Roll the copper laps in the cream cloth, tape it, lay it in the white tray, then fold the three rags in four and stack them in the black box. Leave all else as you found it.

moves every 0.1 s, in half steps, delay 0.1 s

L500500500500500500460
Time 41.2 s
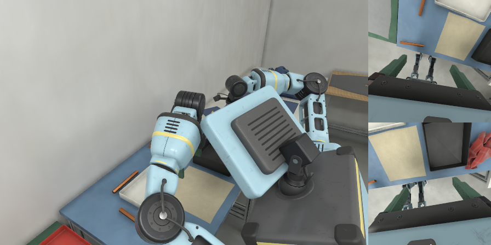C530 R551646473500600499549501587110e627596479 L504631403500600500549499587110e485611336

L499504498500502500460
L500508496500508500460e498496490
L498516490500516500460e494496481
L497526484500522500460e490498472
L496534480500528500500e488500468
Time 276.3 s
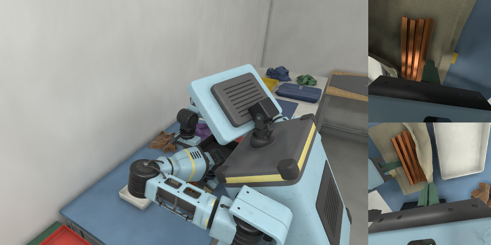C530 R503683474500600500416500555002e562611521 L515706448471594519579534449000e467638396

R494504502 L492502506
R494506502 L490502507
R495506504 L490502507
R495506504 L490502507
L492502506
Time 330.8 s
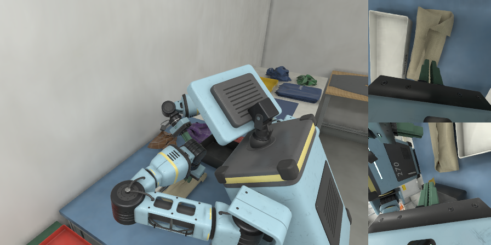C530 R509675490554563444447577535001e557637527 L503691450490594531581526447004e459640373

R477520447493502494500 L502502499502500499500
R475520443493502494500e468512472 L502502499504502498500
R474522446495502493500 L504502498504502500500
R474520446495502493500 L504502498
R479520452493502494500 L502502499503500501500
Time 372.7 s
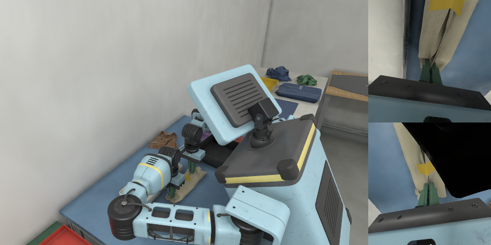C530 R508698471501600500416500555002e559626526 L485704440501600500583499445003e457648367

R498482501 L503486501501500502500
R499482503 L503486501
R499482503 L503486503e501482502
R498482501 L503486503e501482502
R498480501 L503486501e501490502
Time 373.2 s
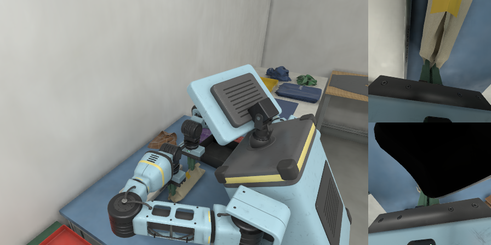C530 R508694471501600500416501555002e560623526 L486701440500600500583500445003e458645368

R500482500 L503486501e500494500
R500482500501500502500 L503486501e501492502
R498486501 L503490501e501494502
R501490502 L503492501e500496500
R500492500 Le500498500
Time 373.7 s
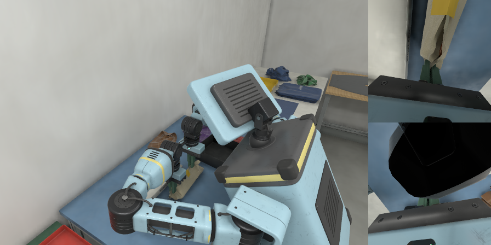C530 R507690471500600500416500555002e561621526 L487698440500600500583500445003e458643369

R500494500
L500496500
hold
hold
hold
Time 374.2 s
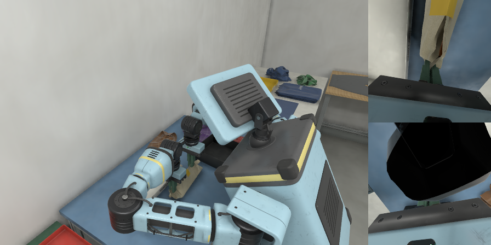C530 R507690471500600500416500555002e561621526 L487698441500600500583500445003e458643369

R500494500 L501494497
R499492498 L499490498
R499488498 L499486498
R499486498 L499482498
R500486500 L499480498
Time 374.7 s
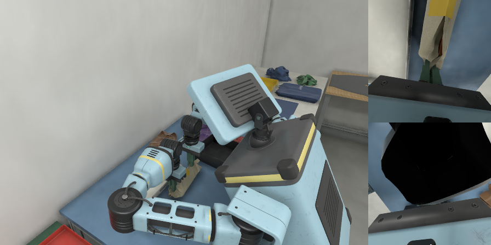C530 R507688471500600500416500555002e561620526 L487696440500600500583500445003e458643369

R498488501 L497478499
R498486501 L497478499
R497484499 L499480498
R497484499 L499480498
R499486498 L499480498
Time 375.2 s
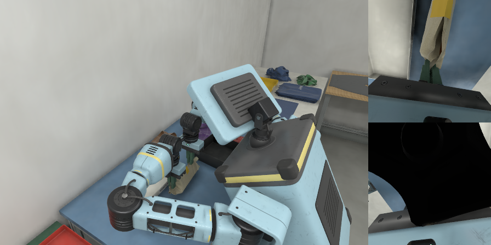C530 R506685471500600500416500555002e561619525 L486691440500600500583500445003e458640368

R500488500 L499484498
R500490500 L499490498
R500492500 L500494500
L500496500
R500494500
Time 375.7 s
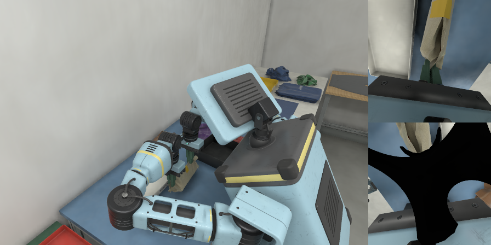C530 R506684471500600500416500555002e561619525 L486688440500600500584500445003e458639368

hold
hold
R502492499
R502488499 L500496500
R500482500
R500476500 L500494500
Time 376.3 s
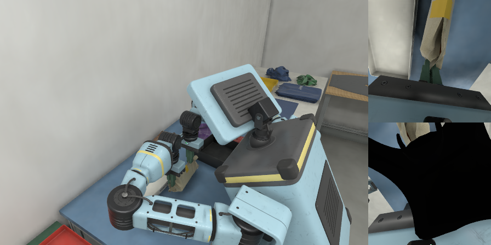C530 R506683471500600500416500555002e561619525 L486688440500600500584500445003e458639368

R500472500 L499494498
R500470500 L499494498
R499468498 L499494498
R497468499 L498492501
R494470501e503484492 L496494500
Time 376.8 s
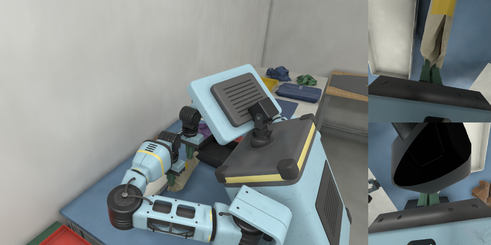C530 R505677471500600500416500555002e562616524 L485687440500600500583500445003e458639368

R492474501e501484491 L491494499
R486478502 L485494500
R479480502 L479492502
R473486503 L475496502
R471488504 L470494502
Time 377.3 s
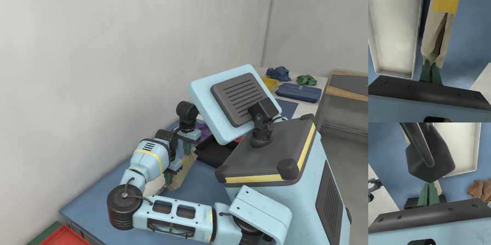C530 R502672471500600500416500555002e561614522 L482686441500600500583500445003e458638367

R469490505 L467494503
R467490503 L467496503
R462492503 L462498503
R460494504 L460498502
R459494505e477500477 L458498503e498496496
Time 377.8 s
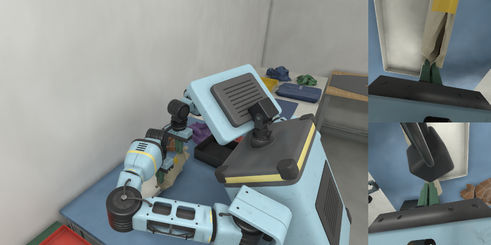C530 R493671472500600500416500555002e555616518 L473685442501600500583499445003e458639366

R459494505 L459498505e500494496
R459494505 L459498505
R459496505 L459498505
R460494504 L460500504
R460494504 L460498502
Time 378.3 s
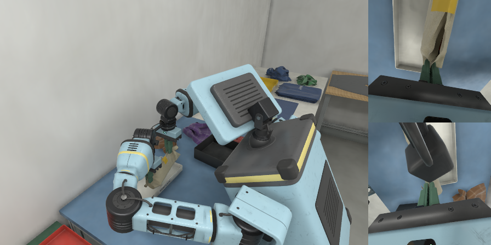C530 R481671473500600500416500555002e549618512 L461685443501600500583499445003e458639366

R464494502 L464498502
R468494503 L468498503
R477494503 L478498501
R488494503 L487498501
R496494502
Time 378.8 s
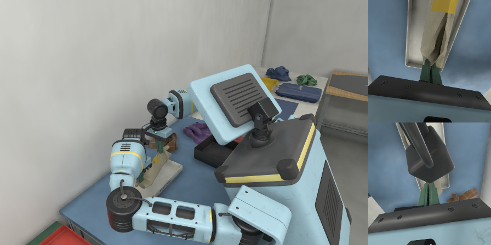C530 R471671474500600500416500555002e543620505 L452685443500600500583499445003e458639367

L500498500
hold
hold
hold
hold
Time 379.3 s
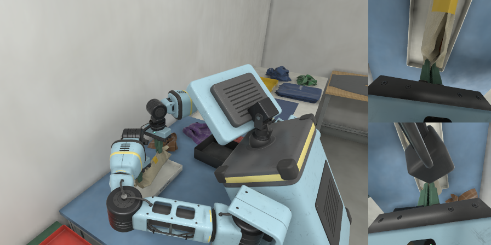C530 R471672474500600500416500555002e542621505 L451686444500600500583500445003e458640367

hold
R502496499 L501502497
R502502499 L499508498
R500510500 L500514500
R500516500 L500520500
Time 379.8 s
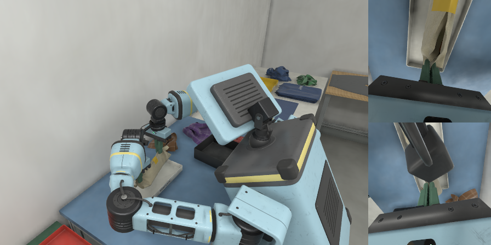C530 R471672474500600500416500555002e542621505 L451687443500600500583500445003e458640367

R503518501e501500502 L501524497
R503520501 L499524498e499504498
R502518499 L500524500
R500518500 L500522500
R501520502 L501524497
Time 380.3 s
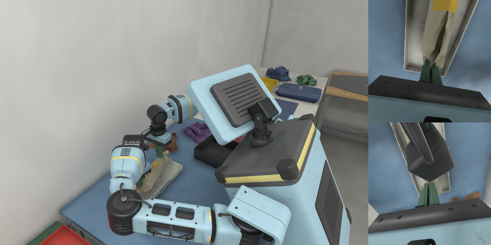C530 R471679474500600501416500555002e542623506 L451693444500600500584500445003e458642367

R503518501 L499522498
R503514501 L499516498
R502512499 L500512500
R502512499 L500510500
R502512499 L501510497
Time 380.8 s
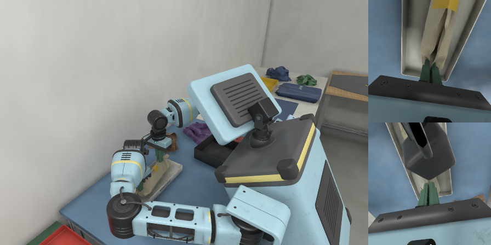C530 R471685475500600500416500555002e542626507 L450699443500600500584500445003e457645366

R503514501 L501510497
R501514502 L499510498
R501514502 L498510501
R503516501 L498510501
R503516501 L500510500
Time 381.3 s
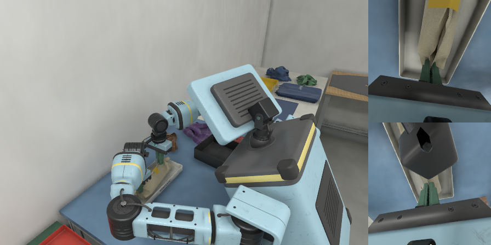C530 R471689475500600500416500555002e541628508 L450701443500600500584500445003e457647366

R500516500 L499510498
R500516500 L499510498
R502514499 L499508498
R502510499 L500506500
R502506499 L500504500
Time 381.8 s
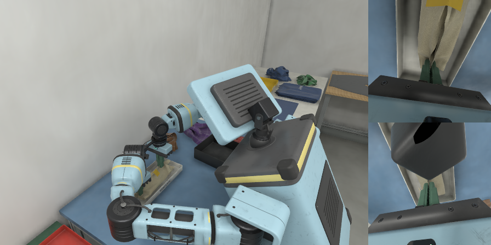C530 R471693475500600500416500555002e541631508 L450704443500600500584500445003e457648366

hold
hold
hold
R500500500498500496500
R498502501496500495500 L500500500498500496500
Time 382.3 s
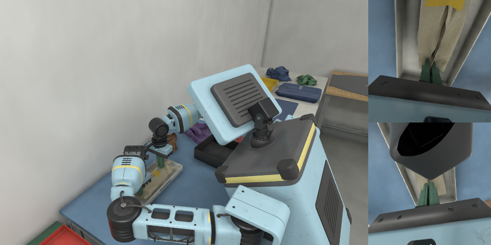C530 R471694475500600500416500555002e541631508 L450705443500600500583500445003e457649366

R498508501495500493500 L500500500495500493500
R499510503493500490500 L498498501494500492500
R499510503493500488500 L498498501493500490500
R498512501492500486500 L500498500493500488500
R498512501492500486500 L500498500493500490500
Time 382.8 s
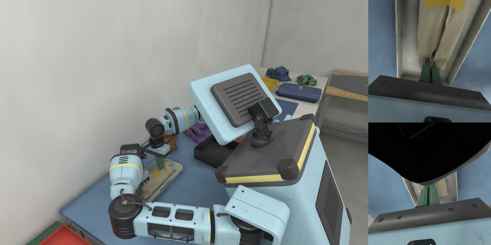C530 R471696475509599494417511554002e539635506 L450705443508600495583491445003e458649369

R499512503493500488500 L498498501494500492500
R498508501494500492500 L498500501495498493500
R498504501 L498500501496500495500
R500502500499500498500
hold
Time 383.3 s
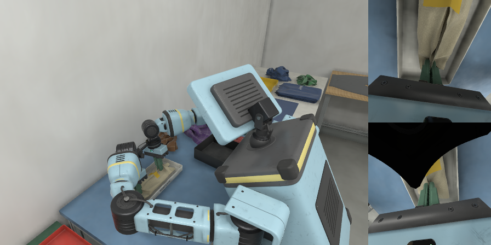C530 R471699476517598489418520554002e536639502 L449704443514598491582483446003e458649372

hold
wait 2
R500498500500500500510 L500502500500500500510
R498498501500500500509 L500500500500500500509
R498496501 L499496498
R498492501e498492496 L498492501
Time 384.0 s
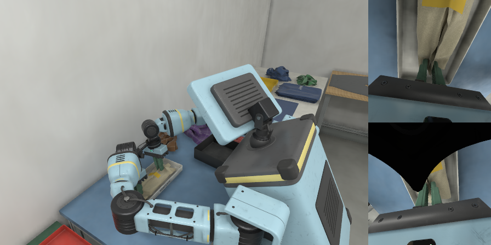C530 R470698476517598489418520554011e536639502 L449704443514599491582483446012e458649373

R496486502e500486496 L496486502e501488502
R497482503 L496480502
R497478503 L494474502
R496476502501500502500 L496474502
R499470503502500506500 L498466501502500504500
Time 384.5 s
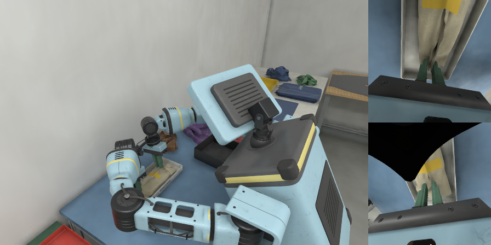C530 R470694476517598489418520554011e536637501 L448700443514598490582483446012e458647373

R505464502506500508500 L499460498505500507500
R509460501507500512500 L502454495507500510500
R508460499507500512500 L504454494507500510500
R506468499507500510500 L503464497505500507500
R504480500505500507500e509478507 L501478497503500503500
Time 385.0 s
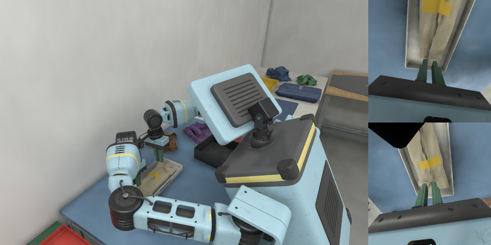C530 R471685476509599494417511554011e539630505 L449689443508600495583491445012e458642370

Re505484502 L499490498501500502500e498486494
R500498500 L500496500
hold
L500500500500500500500
R499502498500500500509
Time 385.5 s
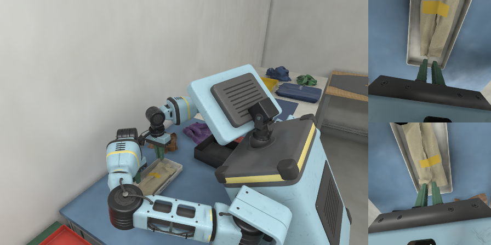C530 R471682477506600497416507554011e541626506 L449686442506600496583493445012e458639369

R498506494 L500498496
R491510489501500502500 L501494491
R482520479502500506500 L500488485501500502500
R477528473505500507500 L499484478
R477534471504500505500 L500482476502500504500
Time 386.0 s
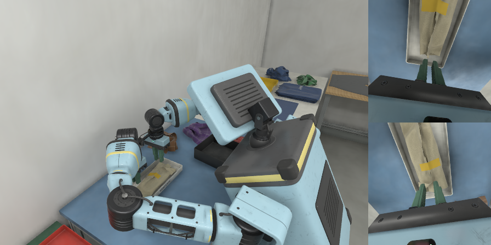C530 R469685474504600497416505555020e539628504 L449684440505600496583494445012e458639366

R477536473502500506500 L502482475
R485536480 L502482475503500501500
R490536487501500502500 L500482474503500501500
R494534492503500501500 L500480474501500502500
R496530495 L500480474501500502500
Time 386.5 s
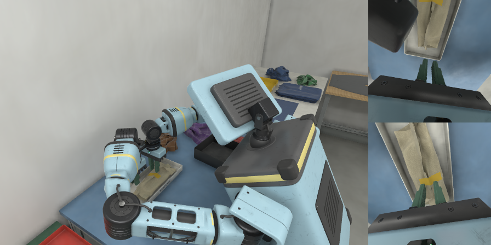C530 R465694468500600500416501555020e535633499 L449679434503600498584497445012e458637359

R499524498e497508499 L502480475501500502500
R499518498e499502498 L500482476501500502500
R499514498 L500482476501500502500
R500512500 L500482476501500502500
R500508500 L501488482501500502500
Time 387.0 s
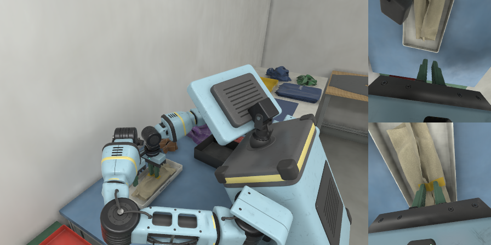C530 R464700467500600501416500555020e534636498 L449674427501600499584499445012e458635352

R500506500 L500492489
hold
hold
hold
R500500500
R501496502
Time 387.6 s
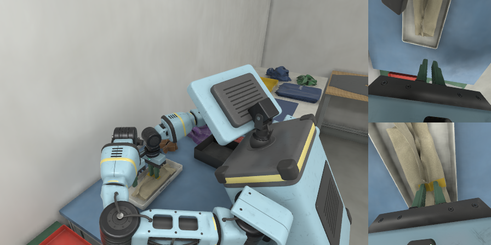C530 R464701467500600501416500555020e534636498 L449672424500600500584500445012e458635349

R501486502
R501478502
R505470507500502500500
R510464518500506500500
R519458533500510500500
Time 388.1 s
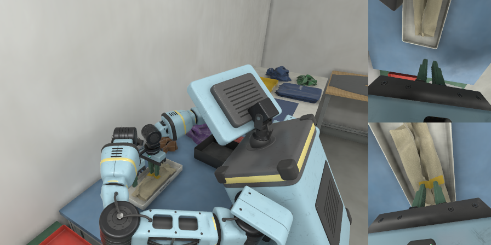C530 R464697468500600501416500555020e535634499 L449672424500600500584500445012e458635349

R523452544500512500500e531466537
R527448552498514501500e534462540
R529448553499514498500
R530446555499516498500
R530448555500516500500
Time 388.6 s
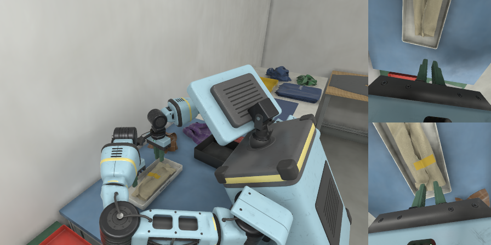C530 R471684480500600500424500564020e543626508 L449672424500600500584500445012e458635349

R529448553500514500500
R527454547500512500500
R520466535500510500500e524478516
R512478523499506498500
R507488510
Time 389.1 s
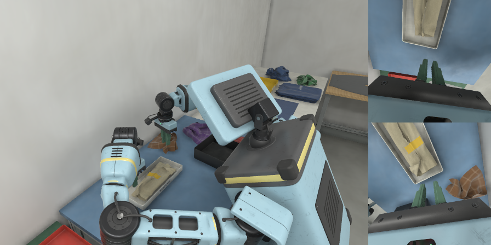C530 R478671493499600500432500574020e552619517 L449672424500600500584500445012e458635349

R502498504502502499500
hold
R500500500500500500500
hold
B498496500
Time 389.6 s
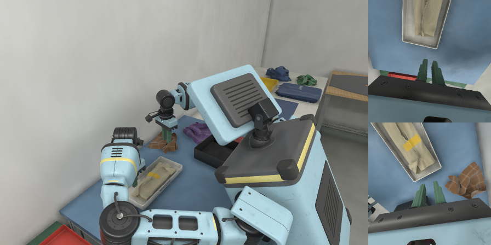C530 R479670494500600500433500575020e553618517 L449672424500600500584500445012e458635349

B495490500
R503500501 B492483500
B489477500
B486472500
B484469500
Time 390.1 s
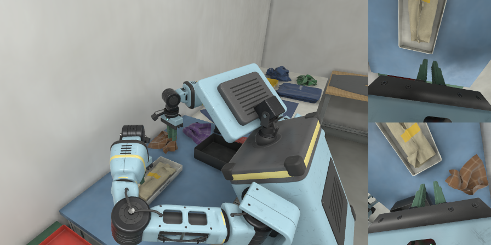C530 R486670499500600500433500575020e559618521 L457672429500600500584500445012e465635353

B484467501
B484467501
B485469500
B486472500
B488476500
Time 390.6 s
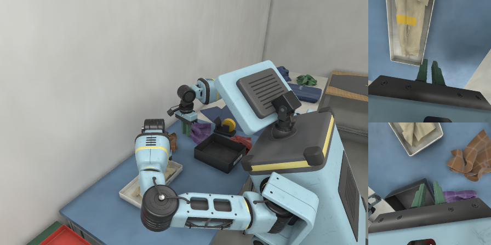C530 R503670509500600500433500575020e576618531 L474672439500600500584500445012e482635363

B491481500
B494488500
B498495500
hold
hold
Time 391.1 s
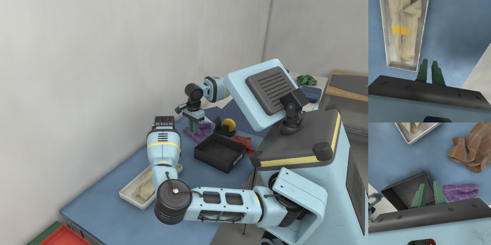C530 R510670513500600500433500575020e584618536 L481672443500600500584500445012e490635368

hold
hold
R502502506500504500504
R503508512500510500500
R507514521500518500500
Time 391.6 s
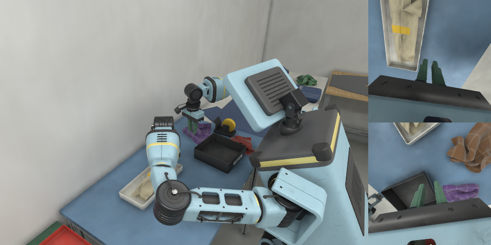C530 R510670514500600500435500576024e584618536 L481672443500600500584500445012e490635368

R513520529500524500500
R514522533500528500500
R512522534500530500500
R512522534500530500500
R513524536499530498500e520502515
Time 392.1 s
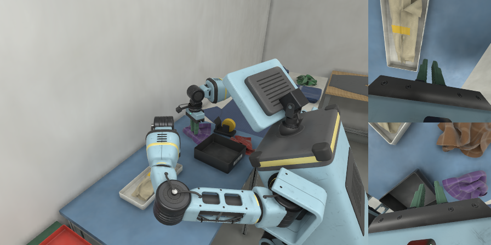C530 R513675522500600500456499590024e588621541 L481672443500600500584500445012e490635368

R513522536499528498500
R511520536500530500500
R513522536500530500500
R513524536500530500500
R512522534500530500500
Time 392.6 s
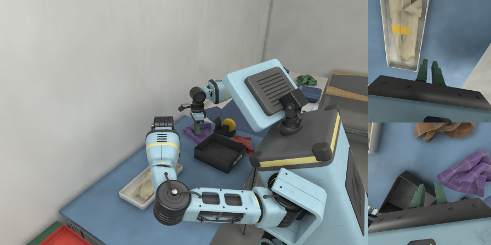C530 R517682532500600500482500598024e593622545 L481672443500600500584500445012e490635368

R512522534500528500500
R512522534500528500500
R512522532500526500500
R508516525500520500500
R506508515500512500500
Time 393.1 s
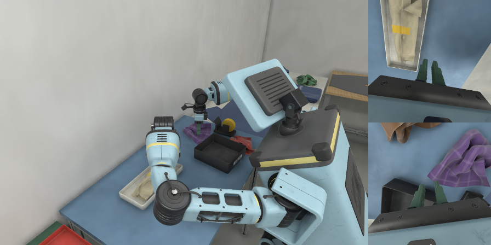C530 R520688541500600500508500600024e596625549 L481672443500600500584500445012e490635368

R503504507500506500500
R501502502e499494498
hold
hold
hold
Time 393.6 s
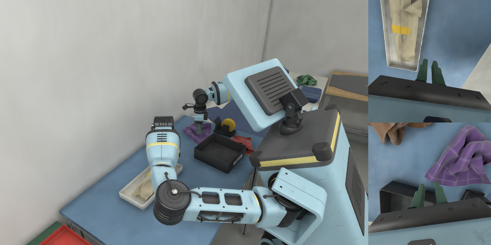C530 R520688542500600500513500599024e597625550 L481672443500600500584500445012e490635368

hold
R500510500
R500522500500502500500
R500538500500504500500
R498546501500504500500
R498550501500506500500
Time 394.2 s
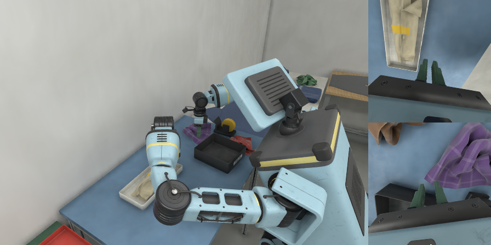C530 R520694542500600500514500599024e597628550 L481672443500600500584500445012e490635368

R498548501500506500500
R500540500e494516501
R500530500500502500500e495506498
R500520500
R500514500
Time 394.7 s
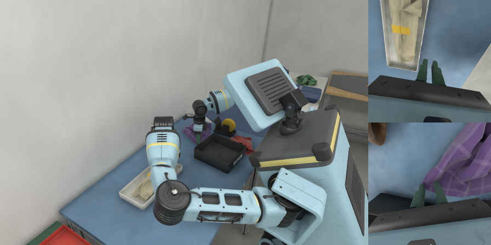C530 R520705542500600500518500598024e595633550 L481672443500600500584500445012e490635368

R500512500
R500508500
R500506500
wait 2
R500506500500500500496
hold
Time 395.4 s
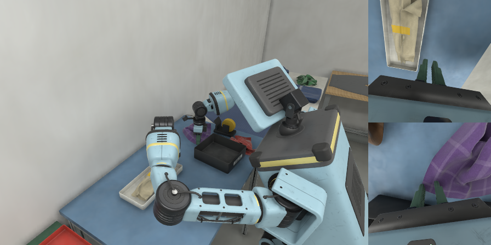C530 R520706542500600500518500598024e595633550 L481672443500600500584500445012e490635368

R500506500500500500496
hold
R500506500500500500496
hold
R500506500498498501496
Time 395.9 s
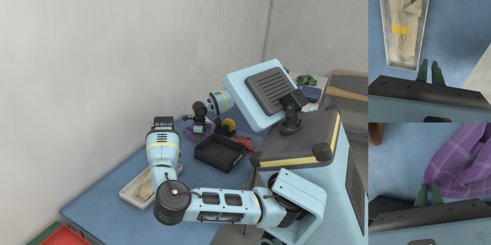C530 R520706542500600501518499598013e595633550 L481672443500600500584500445012e490635368

hold
R500506500499500498497
hold
R502506499500500500497
hold
